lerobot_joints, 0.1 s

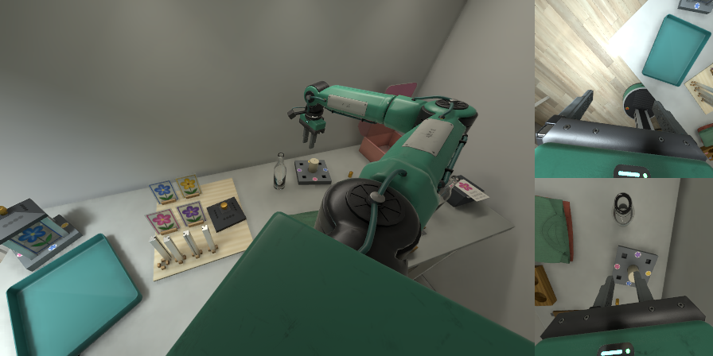R joints 90 105 -96 91 -90 84 -74, 337 -757 238, 0 -1 -100, 86 -52 1, 36. L joints 124 56 -110 92 109 -98 34, 590 383 463, 0 0 -100, 0 -100 0, 110. Torso joints 727. Base. Head -57 44. Camera 98 -70 721, 39 -60 -70, -84 -55 0
{"right_j1.pos": 89.9, "right_j2.pos": 105.4, "right_j3.pos": -95.8, "right_j4.pos": 90.6, "right_j5.pos": -90.5, "right_j6.pos": 83.7, "right_j7.pos": -73.6, "right_grip.pos": 33, "left_j1.pos": 123.7, "left_j2.pos": 56.0, "left_j3.pos": -109.9, "left_j4.pos": 91.6, "left_j5.pos": 108.6, "left_j6.pos": -98.0, "left_j7.pos": 33.8, "left_grip.pos": 100, "t1.pos": 726.9, "forward.pos": 0.0, "left.pos": 0.0, "turn_left.pos": 0.0, "pan.pos": -56.9, "tilt.pos": 44.4}

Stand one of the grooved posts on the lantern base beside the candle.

{"right_j1.pos": 90.9, "right_j2.pos": 105.3, "right_j3.pos": -96.0, "right_j4.pos": 98.9, "right_j5.pos": -91.0, "right_j6.pos": 84.9, "right_j7.pos": -64.3, "right_grip.pos": 33, "left_j1.pos": 123.8, "left_j2.pos": 55.9, "left_j3.pos": -109.9, "left_j4.pos": 91.5, "left_j5.pos": 108.7, "left_j6.pos": -98.1, "left_j7.pos": 33.7, "left_grip.pos": 100, "t1.pos": 725.6, "forward.pos": 0.0, "left.pos": 0.0, "turn_left.pos": 0.0, "pan.pos": -56.9, "tilt.pos": 44.4}
